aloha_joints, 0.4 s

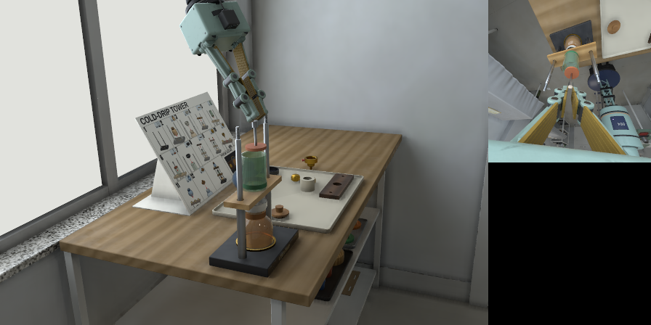R joints -8 64 50 18 97 30, 890 229 335, -53 22 -82, -41 -91 2, 11. Torso joints 235. Camera 482 1164 546, 40 -86 -31, -91 -41 -3
[-0.146, 1.112, 0.875, 0.307, 1.694, 0.528, 0.06, 0.235]

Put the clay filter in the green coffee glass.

[-0.141, 1.111, 0.887, 0.325, 1.669, 0.526, 0.04, 0.235]
